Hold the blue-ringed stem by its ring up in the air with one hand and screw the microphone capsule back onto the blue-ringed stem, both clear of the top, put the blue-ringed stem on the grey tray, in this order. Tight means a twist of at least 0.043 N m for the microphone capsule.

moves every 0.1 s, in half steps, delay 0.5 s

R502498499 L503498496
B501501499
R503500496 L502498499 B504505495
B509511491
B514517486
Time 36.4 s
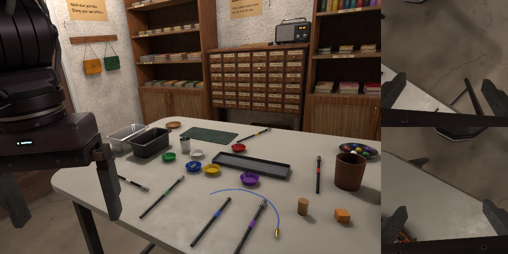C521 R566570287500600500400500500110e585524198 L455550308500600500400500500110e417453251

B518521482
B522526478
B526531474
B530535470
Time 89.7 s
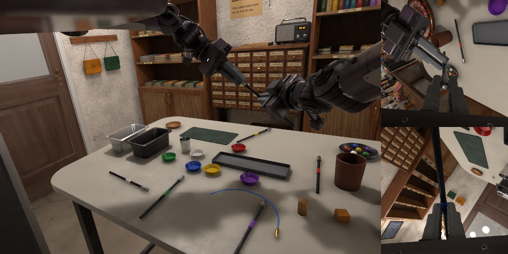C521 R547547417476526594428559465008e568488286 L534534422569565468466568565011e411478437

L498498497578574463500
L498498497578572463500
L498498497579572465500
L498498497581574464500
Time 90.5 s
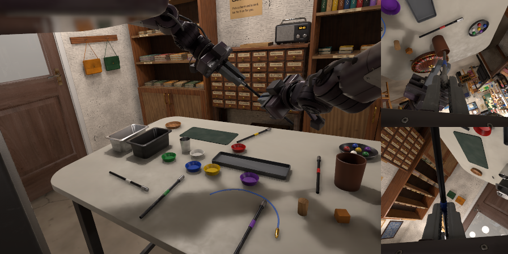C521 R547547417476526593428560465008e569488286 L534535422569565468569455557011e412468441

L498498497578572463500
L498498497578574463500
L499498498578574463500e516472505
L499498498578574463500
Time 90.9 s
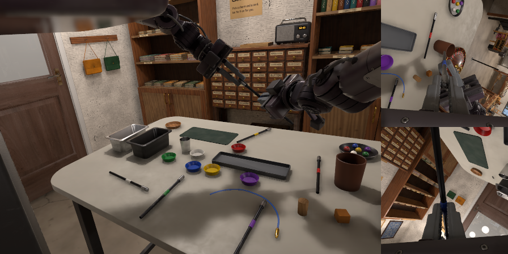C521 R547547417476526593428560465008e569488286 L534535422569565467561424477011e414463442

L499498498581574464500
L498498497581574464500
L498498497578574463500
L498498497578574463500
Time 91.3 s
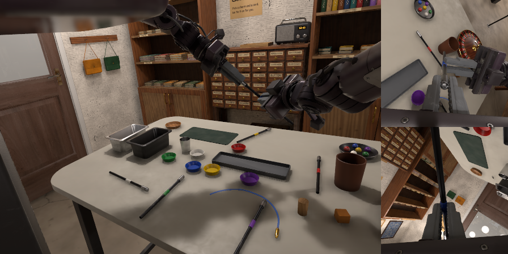C521 R547547416476526593428560465008e569488286 L534535422569565468509448415011e415458443

L497498499579574465500e522472502
L497498499560556473510
L499498498529526486508
hold
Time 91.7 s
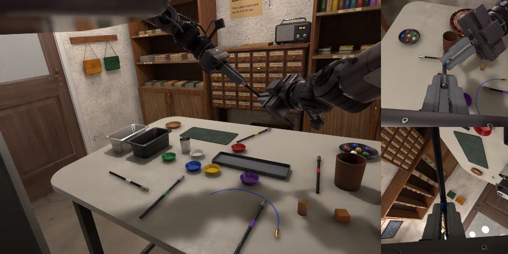C521 R547547417476526594428560465008e568488286 L534535422569565468450511414011e418452444

hold
hold
hold
hold
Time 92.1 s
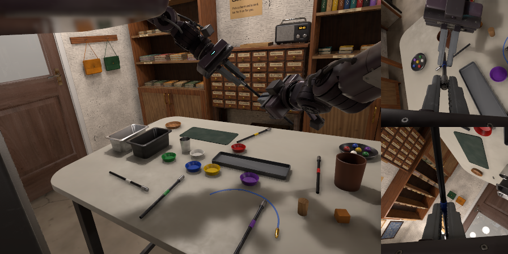C521 R547547417476526594428560465008e568489286 L534534422569564468428558461011e421447444

hold
hold
hold
L497500499
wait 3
L487486505500500500503
L472474511500500500509
R495498498497500499500 L455460518
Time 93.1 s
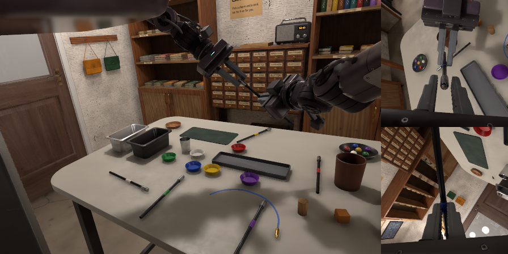C521 R547547417476526593428560465008e569488286 L534535422569564468428558462019e421447444

R493498499492498498500 L438452521498498501514
R489498504477494497500 L417462519488490507500
R484502504463492496500 L399480516476480511507
R484500504460492495500 L390494512468472513500e393522464
R484500504460492495500 L388504508465468515503e394532454
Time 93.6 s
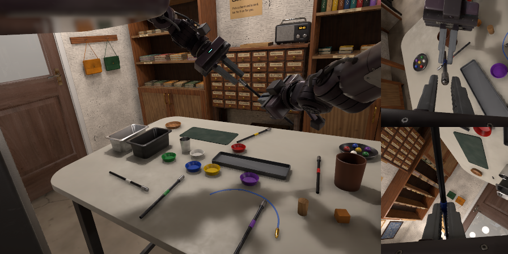C521 R547547417476526593428560465008e569488286 L531532424569564468428558462019e418445444

R481500504460492495500 L385508508464466518500e402528445
R483502503460492495500 L386508505464468518504
R486520503459492493500 L387510504464468518500
R486540503459492493500 L387510504464466518504
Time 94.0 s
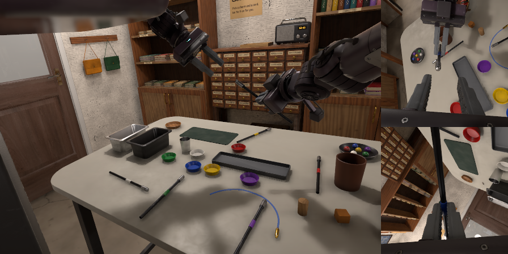C521 R545547417473542587430554453008e571484289 L514524428569565468429551451037e398443440

R483560503462492494500 L387508507463466516500
R481572504462492494500e467498604 L390508505463468516500e450520432
R483574503462492494500 L414506502471476514500
R486568503464494493500 L445504501483484510500
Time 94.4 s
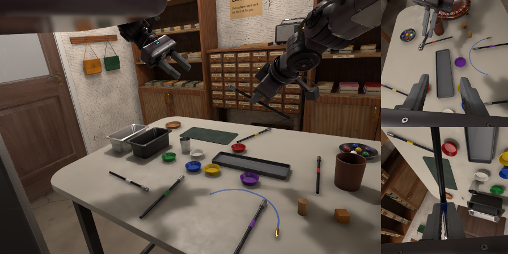C521 R541548419471566569436539434008e574478300 L488525431569564468441526424044e374449427

R489556501471496493500 L472502500491492505500
R493542499478496494500 L492500498497498502500
R495528496485498497500
R496514497492498498500
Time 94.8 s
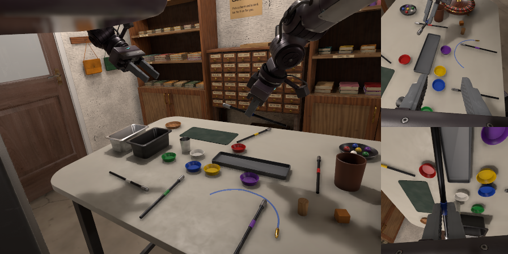C521 R537561420470585543442520421008e570476320 L464527432570564468461496408048e359454410

R498506497
hold
hold
hold
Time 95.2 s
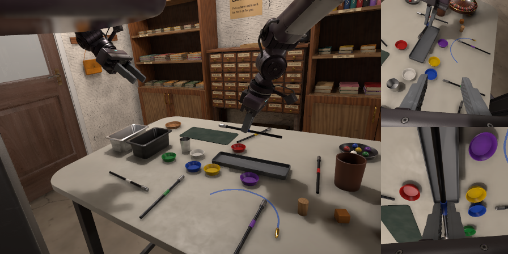C521 R535574421473594521446503416008e558477338 L456528433570564468469486406048e356454405

hold
hold
hold
R500498496 L503498496
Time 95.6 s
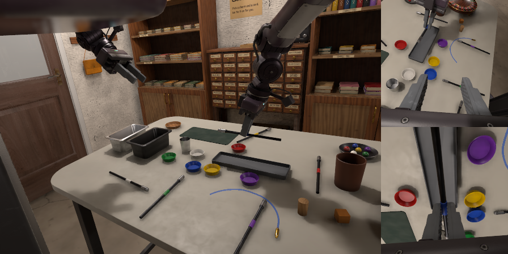C521 R534576421474595517446501416008e555478342 L456528433569564468469486406048e356454405

hold
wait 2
R501512497
R501530497
R502550499498502501500
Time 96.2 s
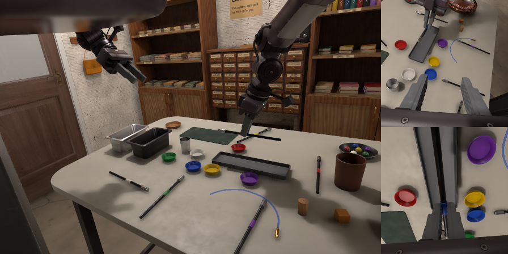C521 R534577421474595517446501416008e555478342 L456528433569564467469486406048e356454405

R503564498
R502568499
R501568497e404532541
R502556495e392532536
R503536501e422528516
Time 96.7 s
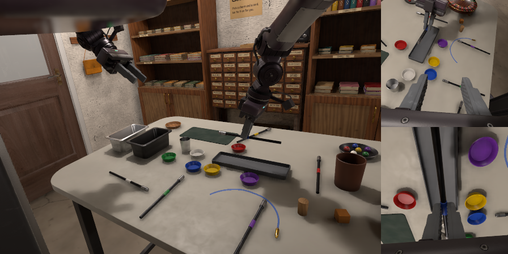C521 R534580422474595517446500416008e553479343 L456528433569564468469486406048e356454405

R503522501e463520500
R502518492
R502512492 L502498495
R501506493
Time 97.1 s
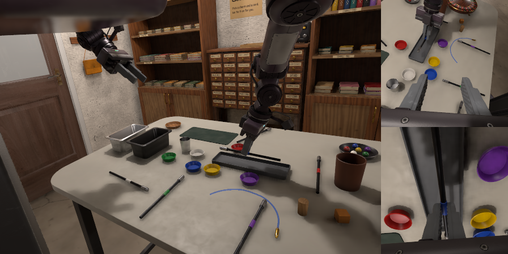C521 R535596422473595516446499416008e537487350 L456528433569564468469486406048e356454405

hold
hold
hold
hold
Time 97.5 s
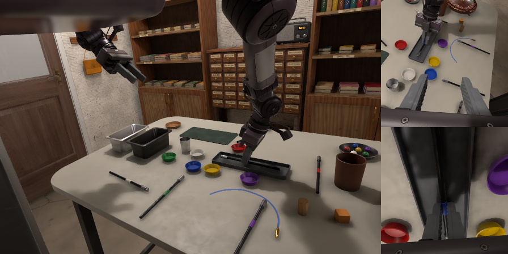C521 R535603423473595516446499416008e526492352 L456528433569564468469486406048e356454405

hold
hold
R499496494500500500514
hold
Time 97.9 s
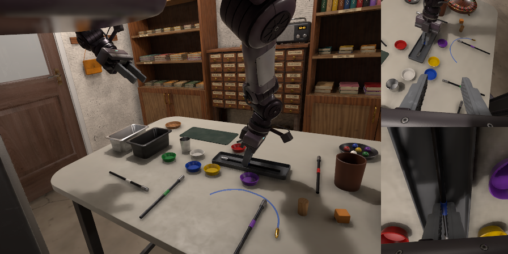C521 R535604422474595516446500416008e525493351 L456528433569564468469486406048e356454405

hold
hold
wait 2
R501492493e520488503
R501474493e556462505
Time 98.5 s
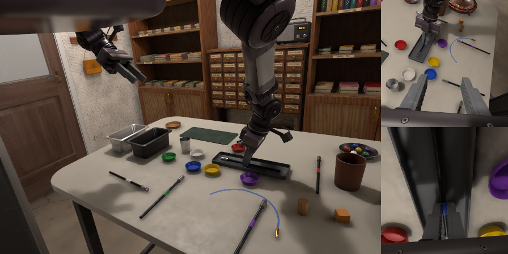C521 R535604422474595516446499416008e525493351 L456528433569564467469486406048e356454405

R501450493500500500508e581446500
R500424496e586442486
R500410496501500502515
R499410494
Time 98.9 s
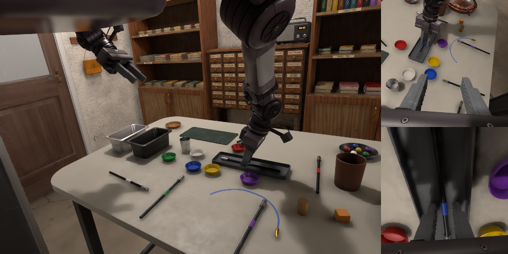C521 R535604422474595516446499416022e525493351 L456528433569564467469486406048e356454405

R497424495500500500506
R497446495
R500468496
R501486497
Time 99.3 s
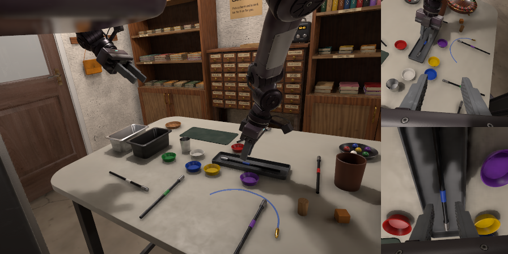C521 R535594422474595516446500416030e542482350 L456528433569564467469486406048e356454405

hold
hold
hold
hold
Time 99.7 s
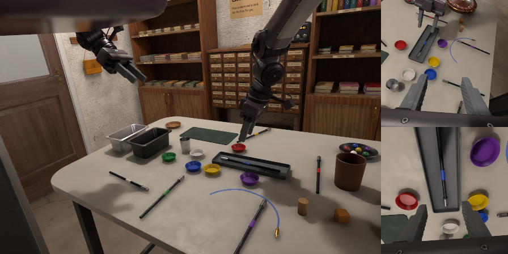C521 R535578422474595517445500416050e554472345 L456528433569564468469486406048e356454405

R498498497
hold
hold
hold
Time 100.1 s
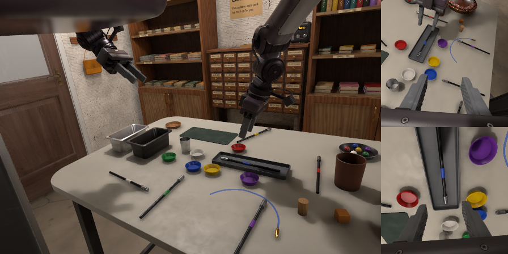C521 R535576422474595517445500416050e555471345 L456528433569564467469486406048e356454405

hold
hold
hold
hold
hold
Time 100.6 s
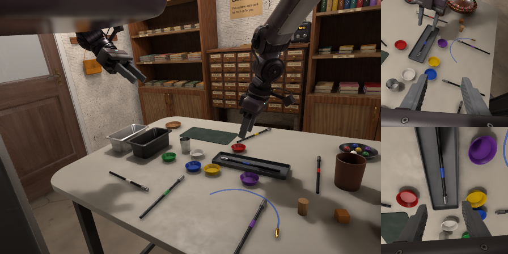C521 R535576422474595517446500416050e555471345 L456528433569564468469486406048e356454405

hold
hold
hold
hold
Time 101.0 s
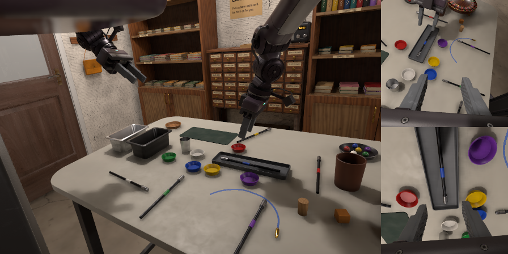C521 R535576422474595517446500416050e555471345 L456528433569564467469486406048e356454405

done
